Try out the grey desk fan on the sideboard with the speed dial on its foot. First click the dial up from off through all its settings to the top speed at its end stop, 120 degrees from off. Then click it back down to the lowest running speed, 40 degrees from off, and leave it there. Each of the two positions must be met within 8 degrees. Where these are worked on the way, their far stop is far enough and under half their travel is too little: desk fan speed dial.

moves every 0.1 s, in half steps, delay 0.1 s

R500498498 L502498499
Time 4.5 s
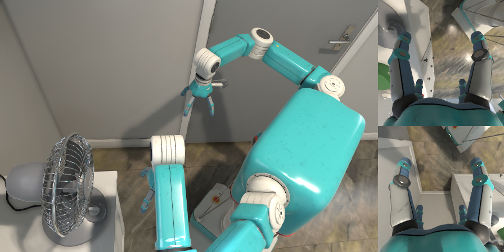C552 R534703430501600501440501420126t500427623i572500623m500572623r428500623e586659478 L505680329500600500560500580126t500573623i573500623m500427623r427500623e522645261

R502502500 L500502500
R502510500e498524501 L500510500e496516501
R502522500e496544501 L502522500e493534502
R500534500e494558501 L500532500e493548502
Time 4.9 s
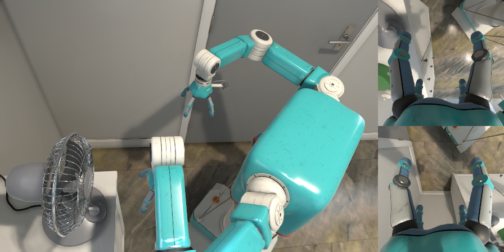C552 R534705430501600501440501420126t500427623i572500623m500572623r428500623e586661478 L505682329500600500560500580126t500573623i573500623m500427623r427500623e522646261

R500542500e493564502 L500542498e491554502
R500552498e493566502 L500552498e492556500
R500548498e493558502 L500546500500500500500e492552500
R500540500e495552503 L502540500e491550502
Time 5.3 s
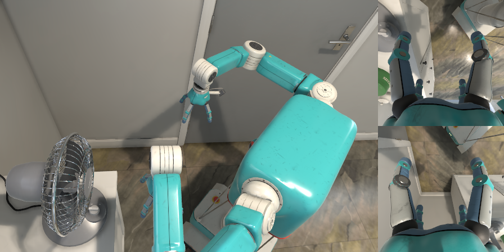C552 R534717430501600500440501420126t500427623i572500623m500572623r428500623e585677479 L505693329500600500560500580126t500573623i573500623m500427623r427500623e520660261

R502534500e495546503 L502534500e491548502
R502534499e495544503 L500534498e493546502
R500532500e493544502 L500534498e493546502
R500532500e493546502 L500534500e491548504
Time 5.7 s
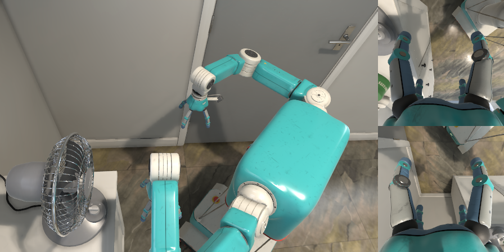C552 R534724430501600500440501420126t500427623i572500623m500572623r428500623e584685479 L505700329500600500560500580126t500573623i573500623m500427623r427500623e518667261

R502532500e493546502 L502532500e491550504
R502536499e493548504 L502534499e489552503
R500536500e493546504 L502536499e489552503
R500534500499500498500e493546502 L500536500e488552505
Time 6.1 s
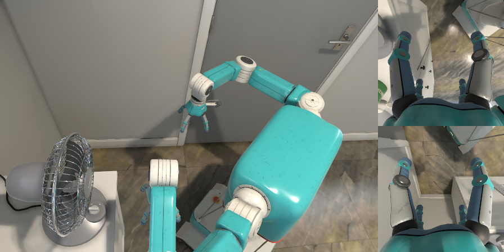C552 R534732430501600500440501420126t500427623i572500623m500572623r428500623e582695480 L505708329500600500560500580126t500573623i573500623m500427623r427500623e516678262

R502532500e493544504 L500532500e488550505
R502536499500500500500e493546504 L500534498e488554505
R502536499e493548504 L502536499e486558507
R500534498e491548504 L502536499e486558507
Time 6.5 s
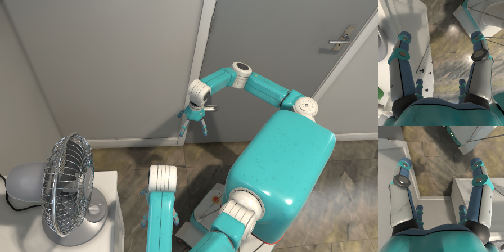C552 R534740430501600500440501420126t500427623i572500623m500572623r428500623e581705481 L505716329500600500560500580126t500573623i573500623m500427623r427500623e514690263

R500534500e491550504 L502536499e484562508
R502528500e491548504 L502530499e483560510
R502518499e489538502 L502518499e487544509
Re494522501 L502508499
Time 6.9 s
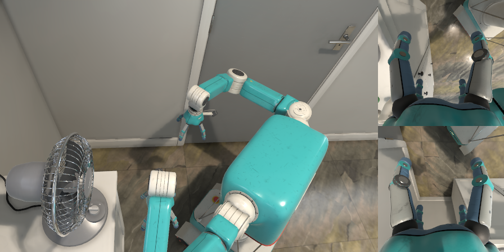C552 R534747430501600500440501420126t500427623i572500623m500572623r428500623e578717482 L505724329500600500560500580126t500573623i573500623m500427623r427500623e510705265

R500498498501500502500
hold
R502500499500500500500
hold
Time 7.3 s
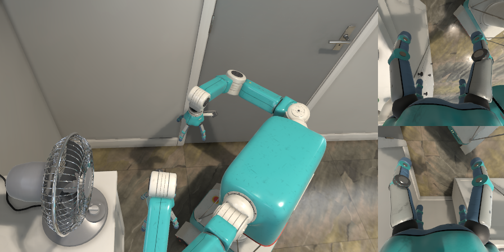C552 R534747430500600501440501420126t500427623i572500623m500572623r428500623e578717481 L505724329500600500560500580126t500573623i573500623m500427623r427500623e510705265

Lt500498500i498500500m500502500r502500500
L496498501499498506500t500490500i490500500m500510500r510500500
R500500500 L486498505496494509500t500488500i488500500m500512500r512500500
L477496509492488515500t500489500i489500500m500511500r511500500
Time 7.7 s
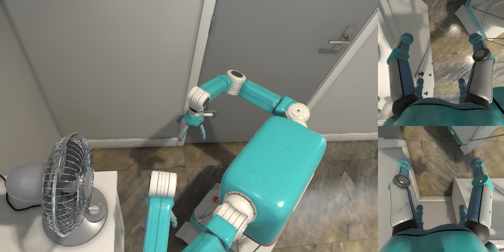C552 R534747430501600501440501420126t500427623i572500623m500572623r428500623e578717482 L504725329498600499559502581120t500566624i566500624m500434624r434500624e510705265

L470498511489484520500t500493500i489500500m500511500r511500500
L468498513487482521500t500494500i489500500m500511500r511500500
L468498513487482521500t500495500i489500500m500511500r511500500
L468498513488484522500t500495500i489500500m500511500r511500500
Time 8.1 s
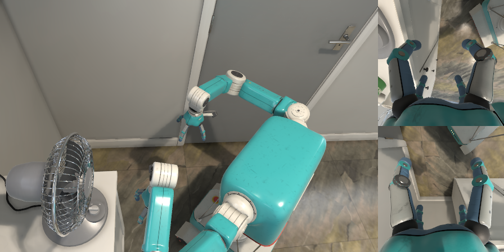C552 R534748430501600501440501420126t500427623i572500623m500572623r428500623e578718482 L497724332485598489547517586096t500556624i553500624m500447624r447500624e510696268

L468498513489484520500t500494500i489500500m500511500r511500500
L466498512488482522500t500492500i490500500m500510500r510500500
L468498513488482522500t500491500i495500500m500505500r505500500
L468498513488484522500t500491500i496500500m500504500r504500500
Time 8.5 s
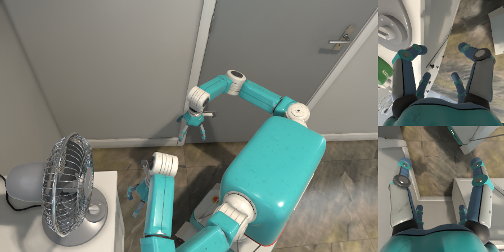C552 R534748430501600501440501420126t500427623i572500623m500572623r428500623e578718482 L490724334471593477532532589076t500548624i541500624m500459624r459500624e511684274

L468498513488484522500t500491500
L468500513487482521500t500497499i490500498m500510498r510500498
L466500512489482520500i499500500m500501500r501500500
L466498514489484520500t500499500i501500500m500499500r499500500
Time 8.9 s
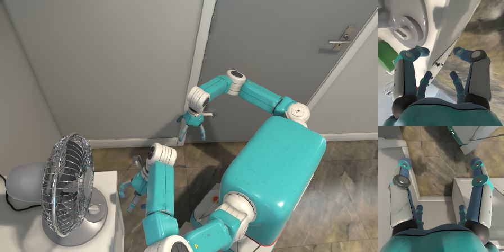C552 R534748430501600500440501420126t500427623i572500623m500572623r428500623e578718482 L481724337460584462512545588061t500540623i535500623m500465623r465500623e513670286

L466498512488484522500t500498500
L468498513487484521500
L468500513488482522500
L466498512488482522500e487488561
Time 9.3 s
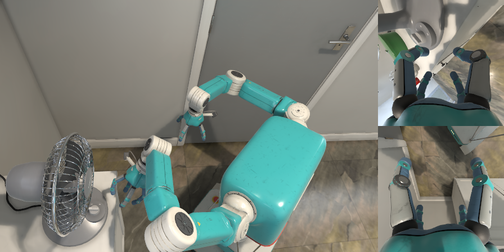C552 R534748430501600501440501420126t500427623i572500623m500572623r428500623e578718482 L474724340454574451495553585063t500539623i538500623m500462623r462500623e513664296

L466498512487484521500e480502555
L466500512487484521500e478508554
L466498512488484522500e470522546
L471496509491486518500e466532531
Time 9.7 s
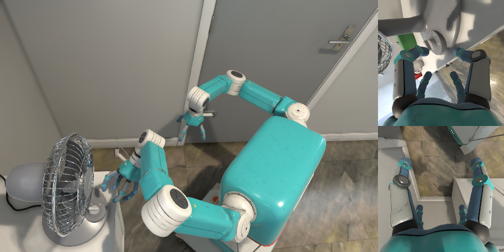C552 R534748430501600500440501420126t500427623i572500623m500572623r428500623e578718482 L466724342450561438476559577063t500538623i538500623m500462623r462500623e509663309

L478498507492488515500e468534521
L486498505494492509500e479524511
hold
hold
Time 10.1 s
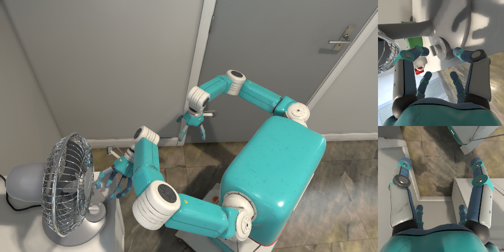C552 R534748430501600500440501420126t500427623i572500623m500572623r428500623e578717482 L462724344450553431464560572063t500538623i538500623m500462623r462500623e503669314

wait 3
L502496499
hold
L502496499
L502496499
hold
hold
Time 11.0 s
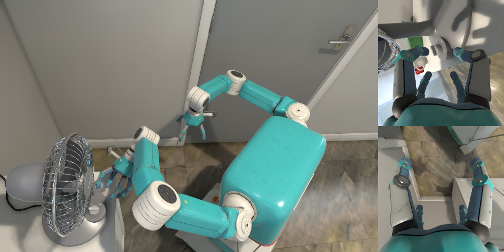C552 R534748430501600500440501420126t500427623i572500623m500572623r428500623e578717482 L462724344450553431465560572063t500538623i538500623m500462623r462500623e503669314

L493498486
L486498474
L478498464
L473500458
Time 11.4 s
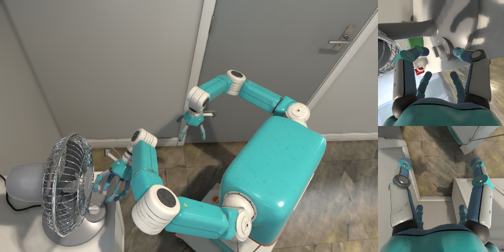C552 R534748430501600500440501420126t500427623i572500623m500572623r428500623e578717482 L460724340450553431465560572063t500538623i538500623m500462623r462500623e503669312

L472500456
L473502458
L477502466502498500500
L484502473
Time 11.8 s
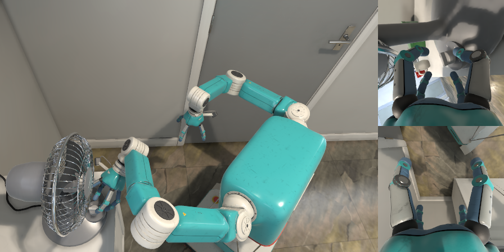C552 R534748430501600500440501420126t500427623i572500623m500572623r428500623e578717482 L453725330451553431464560572063t500538623i538500623m500462623r462500623e503672303

L488500481
L493500486t500496500i496500500m500504500r504500500
L498502493t500488500i488500500m500512500r512500500
L502504500i488500500m500512500r512500500
